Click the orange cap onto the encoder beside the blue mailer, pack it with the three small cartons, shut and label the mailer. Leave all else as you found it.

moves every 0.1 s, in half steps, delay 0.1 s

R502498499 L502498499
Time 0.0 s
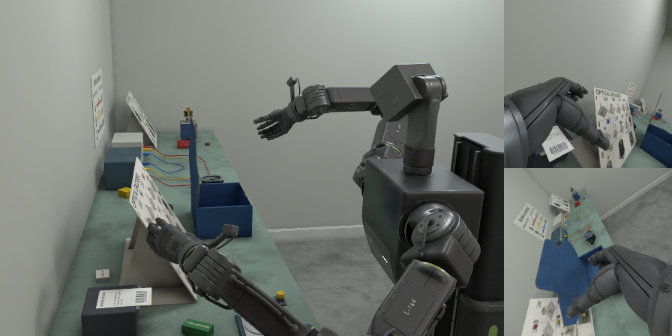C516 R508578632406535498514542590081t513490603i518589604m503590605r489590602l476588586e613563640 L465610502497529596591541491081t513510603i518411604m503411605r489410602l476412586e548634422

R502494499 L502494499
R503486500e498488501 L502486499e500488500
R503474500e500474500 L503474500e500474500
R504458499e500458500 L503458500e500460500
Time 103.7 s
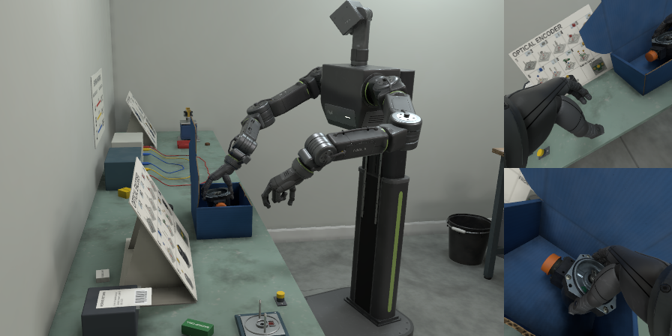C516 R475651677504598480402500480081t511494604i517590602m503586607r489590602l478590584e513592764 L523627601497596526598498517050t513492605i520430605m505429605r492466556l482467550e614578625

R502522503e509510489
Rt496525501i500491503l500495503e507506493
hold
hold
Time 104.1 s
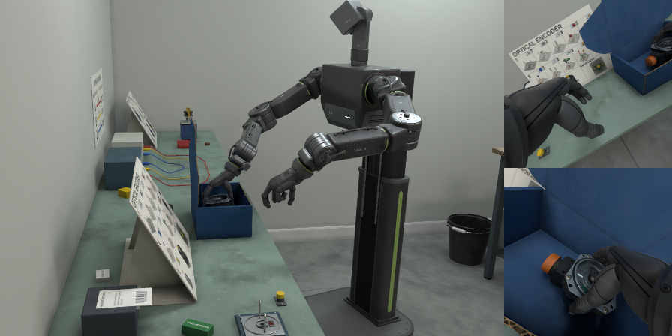C516 R476655677504598480402500480081t511494604i517590602m503586607r489590602l478591584e514594763 L523627601497596526598498517050t513492605i520430605m505429605r492466556l482467550e614578625

R501500504
R501500504500500500500t497525501l499496503
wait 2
R500502503t497512502i500495502m501491501r501498501l500498501
Rt499500500i500499500m500499500r500499500l501500500
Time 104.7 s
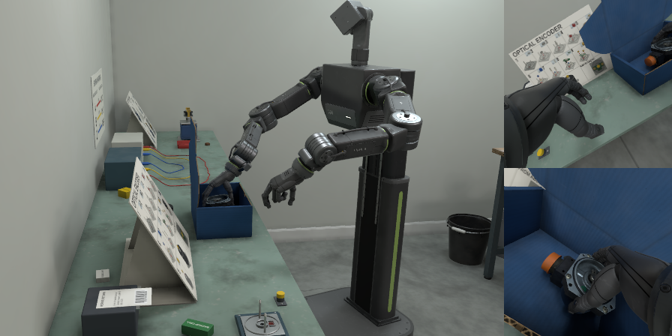C516 R476656677503598480402499480081t513495604i517591602m503586607r489590602l477591584e514595763 L523627601497596526598498517050t513492605i520430605m505429605r492466556l482467550e614578625

Rt499499500i500501500m500501500r500501500l500501499
Rt499500500i500501499m500502499r500502499l500501500
Rt499500501i500502499m500502499r500502499l500502498
Rt499500500i500502498m500503498r500503499l500503498
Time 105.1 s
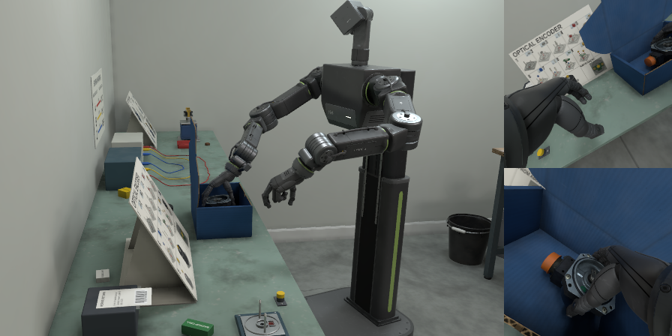C516 R476656677503598480402499480081t513490603i517593601m503589606r489592601l478592583e515595763 L523627601497596526598499517050t513492605i520430605m505429605r492466556l482467550e614578625

Rt499493497i500511493m500509494r500508496l499507494
Rt500487493i500512493m500510494r500508495l499505496
Rt499487493i500509495r500505496
Rt499495496i500502499
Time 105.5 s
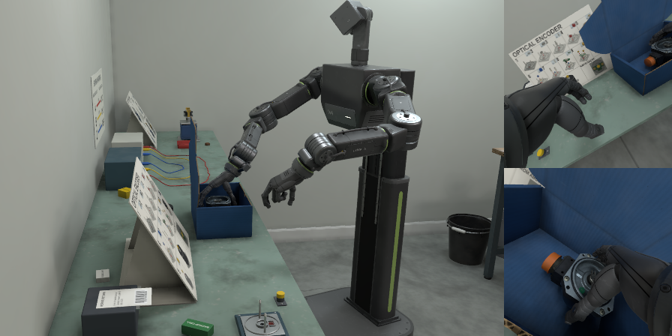C516 R475656677504598480402500480081t512481599i517604595m503597601r489599597l477597579e515595763 L523627601497596526598498517050t513492605i520430605m505429605r492466556l482467550e614578625

Rt500501499i500498501
Rt501502501i500497502
Rt501501501i501496503
R502498503i501496503
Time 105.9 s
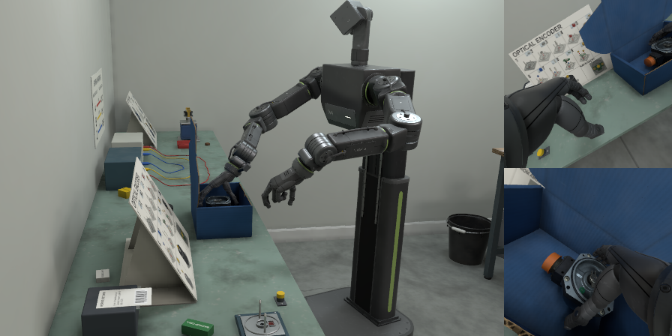C516 R475656677504598480402500480081t512479597i517603595m503599600r489600596l477597579e515595763 L523627601497596526598498517050t513492605i520430605m505429605r492466556l482467550e614578625

R502488503
R502472503l499500500
R502448503
R501422504
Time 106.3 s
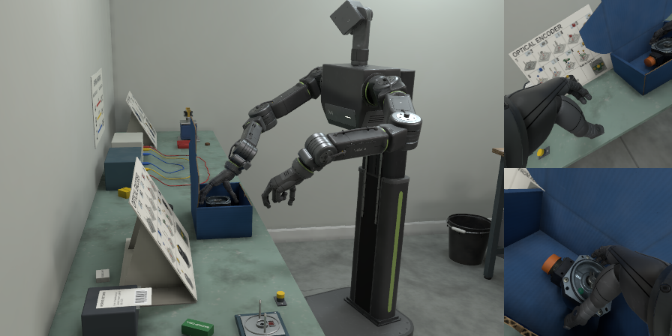C516 R476654677504598480402499480081t513479598i518599598m503599600r489600596l477596579e514594764 L523627601497596526598498517050t513492605i520430605m505429605r492466556l482467550e614578625

R502406503l500501499e474458511
R501402502
R502420503
R502450503
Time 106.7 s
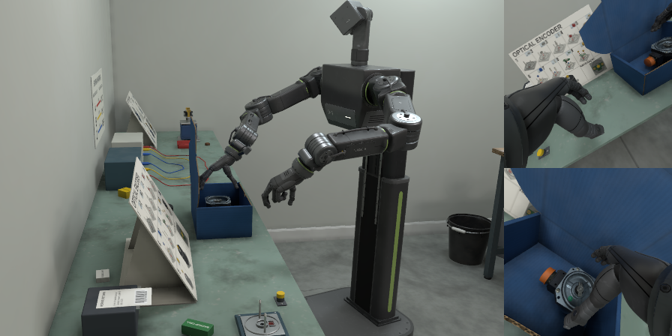C516 R476640677503598480402499480081t513479598i518599598m503599600r489600596l477596580e510589766 L523627601497596526598498517050t513492605i520430605m505429605r492466556l482467550e614578625

hold
hold
hold
hold
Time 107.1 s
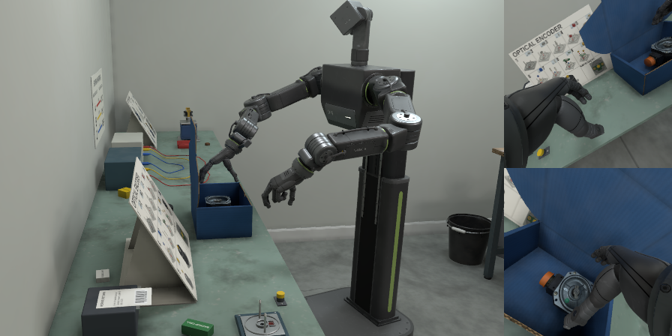C516 R476635677504598480402500480081t513479598i518599598m503600600r489600596l477596580e509586767 L523627601497596526598498517050t513492605i520430605m505429605r492466556l482467550e614578625

L514498517505494504500
L529498531511486509500
L546498548516480513500
L557498560520474518500
L562498569524472520500
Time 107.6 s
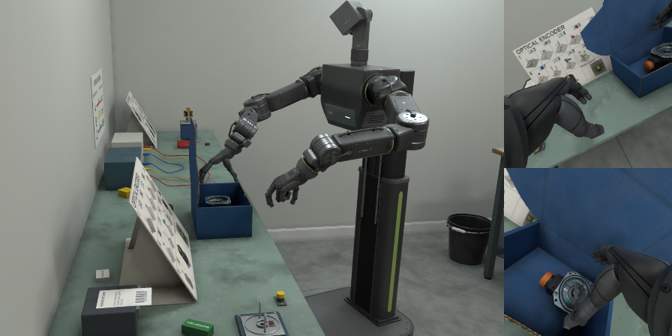C516 R476635677504598480402500480081t513479598i518599598m503600600r489600596l477596580e509586767 L526627604492595530597501523050t513492605i520430605m505429605r492466556l482467550e621577625

L565500572525470522500
L565500572526470521500
L565500572526470521500
L565500572526470521500
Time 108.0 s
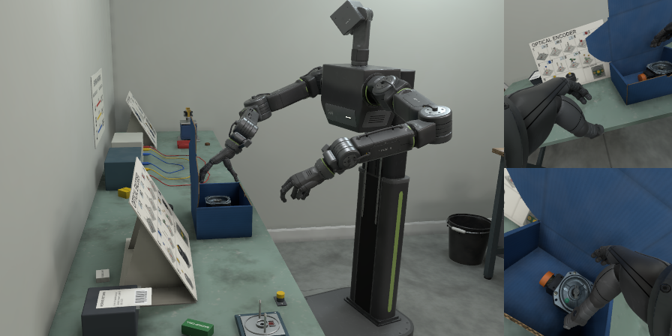C516 R476635677504598480402500480081t513479598i518599598m503600600r489600596l477596580e509586767 L536627615475589539592508539050t513492605i520430605m505429605r492466556l482467550e638572626

L562500569525472519500
L550500558520476515500
L535498544515484511500
L526498533511490509500
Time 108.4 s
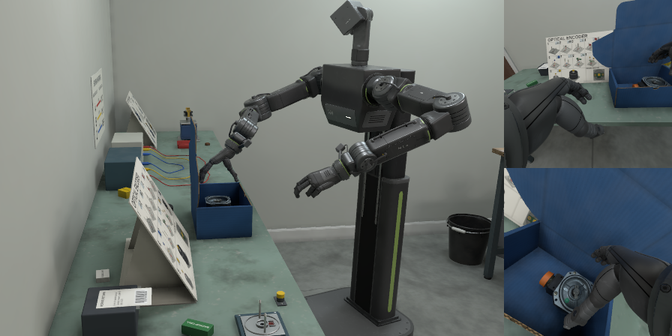C516 R476635677504598480402500480081t513479598i518599598m503599600r489600596l477596580e509586767 L545627625459579545583511555050t513492605i520430605m505429605r492466556l482467550e649563628

Re500500497 L521498527510492508500e504472502
Re500500497 L514500524506494505500e496472498
Re499500498 L509500516504496502500e491478497
Re502500499 Le489488495
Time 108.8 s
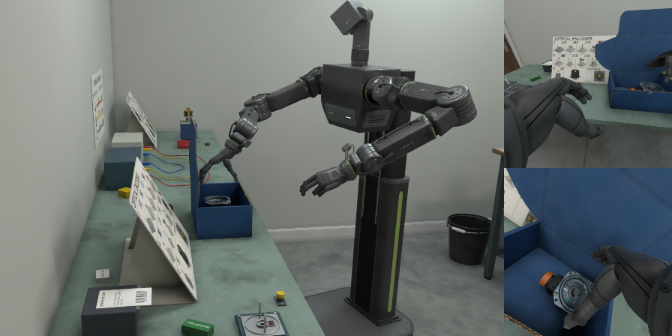C516 R476635677504598480402500480081t513479598i518599598m503600600r489600596l477596580e509586767 L549627630453575547579512560050t513492605i520430605m505429605r492466556l482467550e651559629

hold
hold
R501498502
L501498504
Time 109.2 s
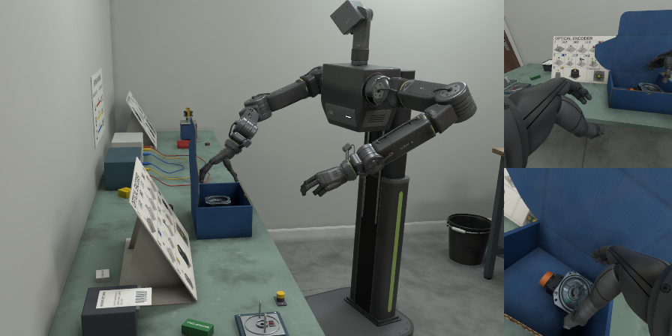C516 R476635677504598480402500480081t513479598i518599598m503600600r489600596l477596580e509586767 L549627631452574547578511561050t513492605i520430605m505429605r492466556l482467550e650557629

hold
hold
hold
R508482529
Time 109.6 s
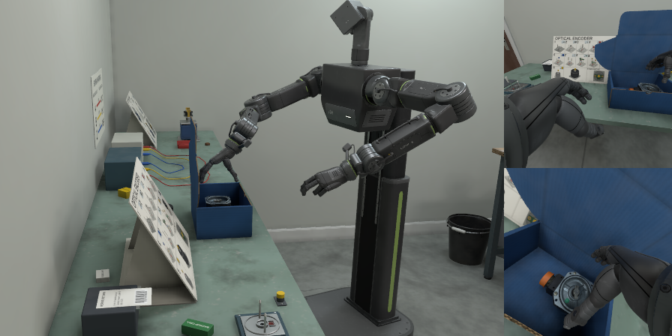C516 R476635677504598480402500480081t513479598i518599598m503600600r489600596l477596580e509586766 L549627631452574547578512561050t513492605i520430605m505429605r492466556l482467550e650557629

R514464556e474488557
R521442586e459462587
R527430605e452430602
R532424616e453404608
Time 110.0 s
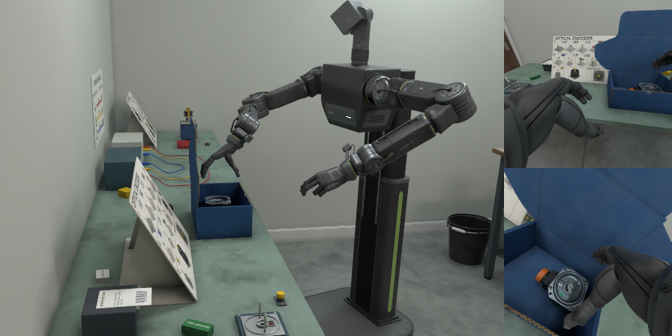C516 R477631683503598480402499480081t513479598i518599598m503599600r489600596l477596580e506584774 L549627631452574547578511561050t513492605i520430605m505429605r492466556l482467550e650557628

R533424621e462388610
R529424621
R518426617
R489432607
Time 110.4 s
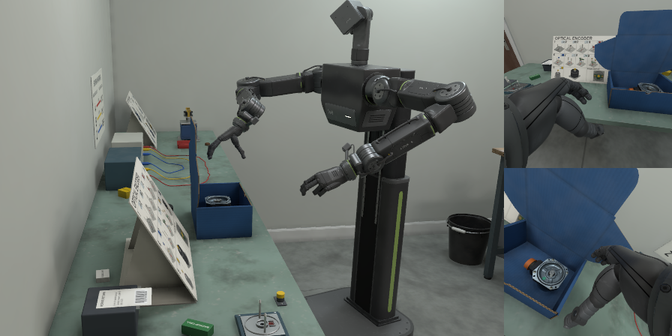C516 R482619702502598479402498480081t513479598i518599598m503600600r489600596l477596580e499569792 L549627631452574547578511561050t513492605i520430605m505429605r492466556l482467550e650557628

R456438594
R421444582
R398448571
R385450566
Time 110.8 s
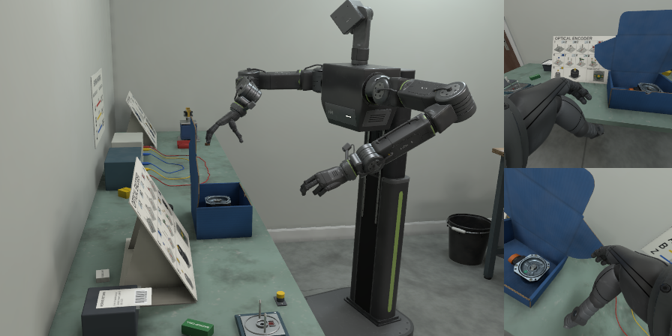C516 R477608717503598480402499480081t513479598i518599598m503600600r489600596l477596580e500563808 L549627631452574547578512561050t513492605i520430605m505429605r492466556l482467550e650557628

R381452563
R390456559
R406464551
R439474535
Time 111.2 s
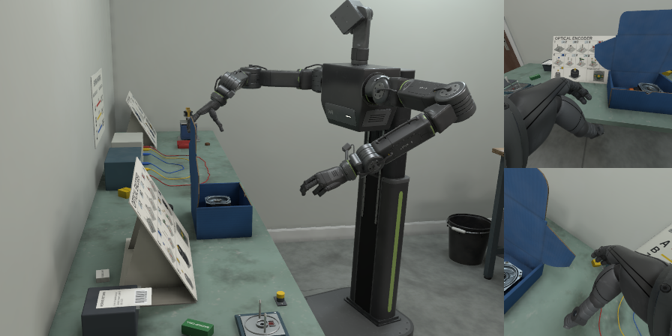C516 R458601727504598480402500479081t513479598i518599598m503600600r489600596l477596580e501560814 L549627631452574547578511561050t513492605i520430605m505429605r492466556l482467550e650557628

hold
hold
R498498504
hold
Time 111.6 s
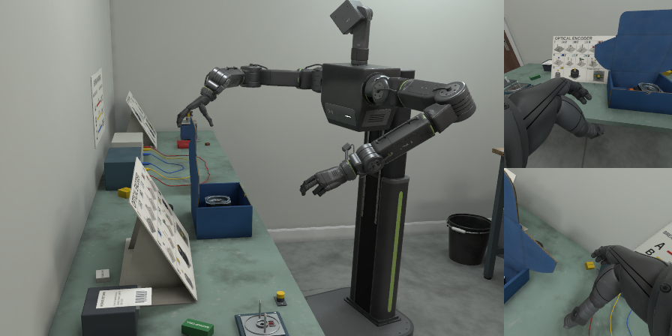C516 R450598731504598480402500480081t513479598i518599598m503600600r489600596l477596580e501559815 L549627631452574547578512561050t513492605i520430605m505429605r492466556l482467550e650557628

hold
B502501499
B508506496
B517512492
B526518487
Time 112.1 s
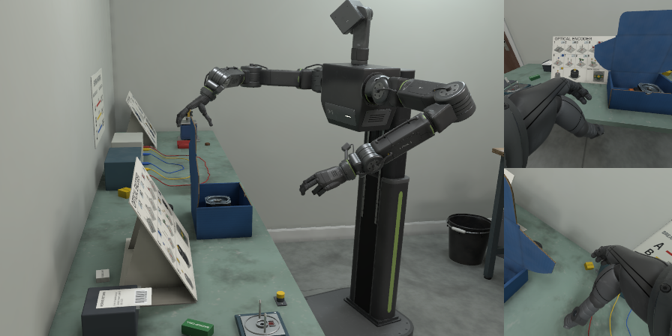C516 R449597732503598480402499480081t513479598i518599598m503600600r489600596l477596580e501559814 L548626631453574547579512561050t513492605i520430605m505429605r492466556l482467550e649557627

R499502491 B533523483
B540528480
B546532478
B551535475
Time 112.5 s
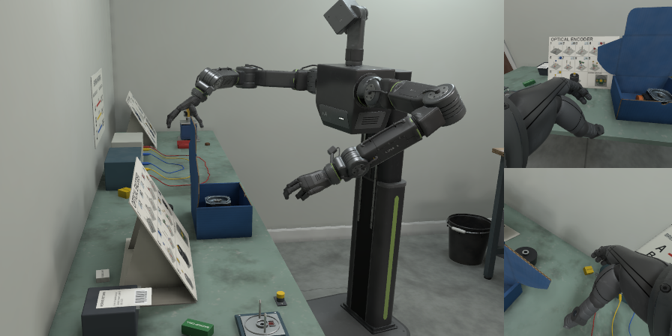C516 R440598725503598480401500485081t513479598i518599598m503600600r489600596l477596580e496559805 L533627619455574549581512557050t513492605i520430605m505429605r492466556l482467550e634557611

B554536473
B556537472
B556537473
B554537473
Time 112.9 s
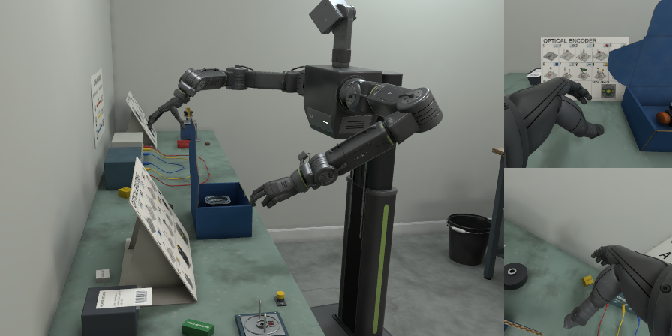C516 R423598714501598480400500493081t513479598i518599598m503600600r489600596l477596580e485559791 L508627602459574553586511550050t513492605i520430605m505429605r492466556l482467550e608557586

B551535475
B547532477
B541528479
B535524482
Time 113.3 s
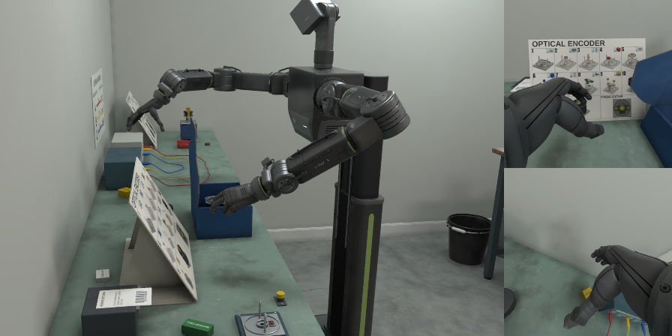C516 R407598705499598480400500501081t513479598i518599598m503600600r489600596l477596580e475559777 L482627587463574556589511543050t513492605i520430605m505429605r492466556l482467550e581556563

B527519486
B519513491
B510507495
hold
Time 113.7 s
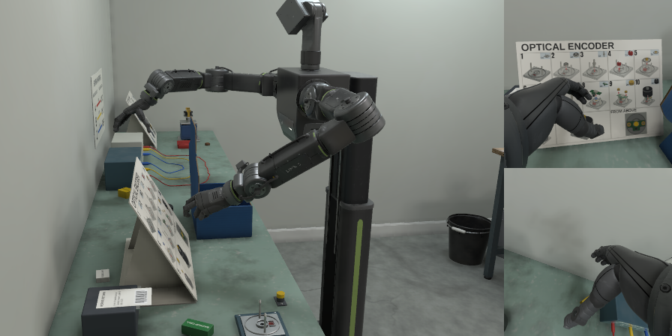C516 R397598702499598480400500505081t513479598i518599598m503600600r489600596l477596580e469559771 L467627579466574558591511539050t513492605i520430605m505429605r492466556l482467550e565556552

hold
hold
hold
hold
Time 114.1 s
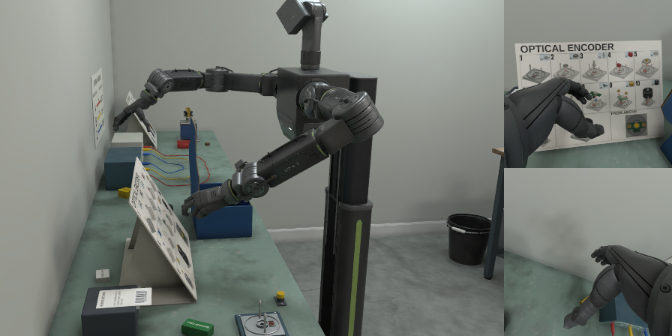C516 R397597702498598480400499505081t513479598i518599598m503600600r489600596l477596580e468559770 L467626580466574557591512539050t513492605i520430605m505429605r492466556l482467550e564556551

hold
hold
hold
hold
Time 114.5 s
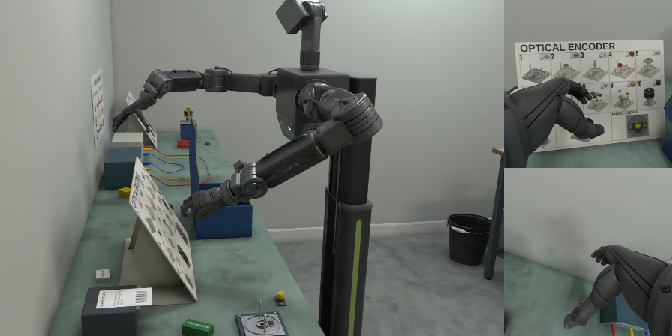C516 R397598702499598480400500505081t513479598i518599598m503600600r489600596l477596580e468559770 L467627579466574558591511539050t513492605i520430605m505429605r492466556l482467550e564557551

hold
hold
hold
hold
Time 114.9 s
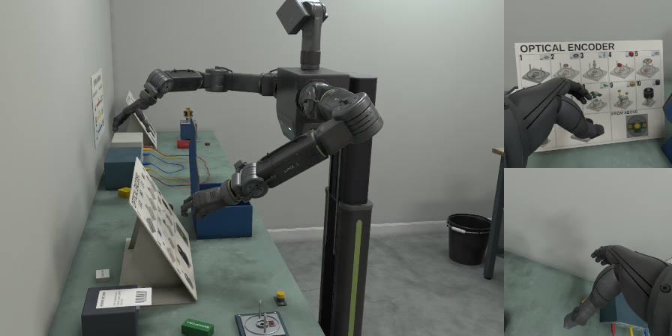C516 R397598702499598480400500505081t513479598i518599598m503600600r489600596l477596580e468559770 L467627580466574558591511539050t513492605i520430605m505429605r492466556l482467550e564557551

hold
Rt500501500i499499501m500496501
Rt500503502i497496503m500477501r500483504l500496503
Rt502507504i496492505m501447485r500451496l502470510
Rt501508505i496491505m502445468r502438473l504444496
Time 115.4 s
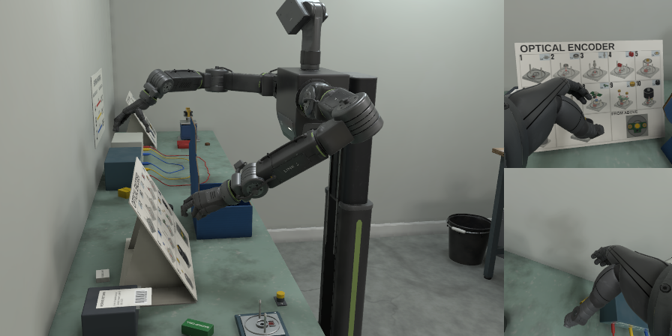C516 R397598702499598480400500505081t513481599i516597600m503585601r489590599l477592583e468559770 L467627580466574558591511539050t513492605i520430605m505429605r492466556l482467550e564557551

Rt501507504m502464464r502454458l505444470
Rt499505502m501487479r502480467l504468461
Rl502492472
Rt499501500m500499496r500500497l500500490
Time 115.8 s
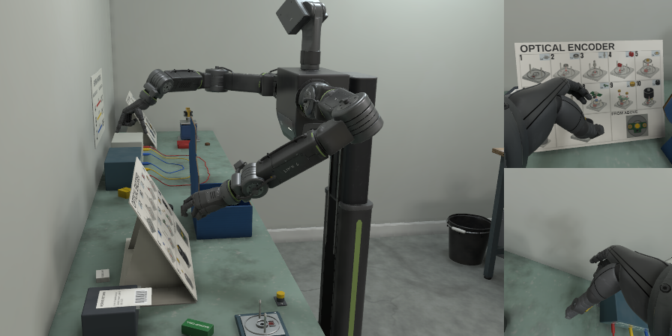C516 R397598702499598480400500505062t513489603i513589604m505537566r491534560l482532556e468559770 L467627580466574558591511539050t513492605i520430605m505429605r492466556l482467550e564557551

R502502503t500506501i500498501r500501496
R497518517498506501500t500509501i500492501l500500499
R491540533498516501500t500509501i500489501
R485566552496524501500t499507500i499493500
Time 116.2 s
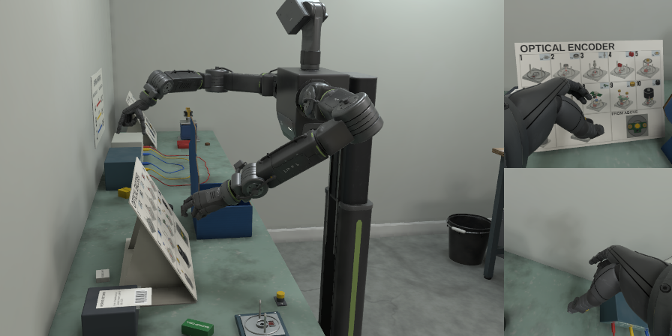C516 R396599703498598480400499507052t513496604i513584605m505537563r491534556l482532550e468559770 L467627579466574558591511539050t513492605i520430605m505429605r492466556l482467550e564557551

R481584567496532501500t500504501i500496501
R479594575496536501500t500502500i500498500
R479600578496538501500
R479600578497538502500e510538508
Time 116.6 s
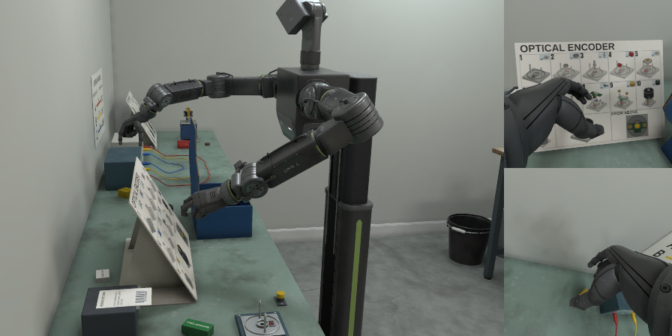C516 R393613713494597478403500524043t513501605i513577605m505537563r491534556l482532550e470565773 L467627580466574558591511539050t513492605i520430605m505429605r492466556l482467550e564557551

R477602579495538503500e507534503
R476600578495536503500e505536497
R478600576495536503500
R480590570497534502500
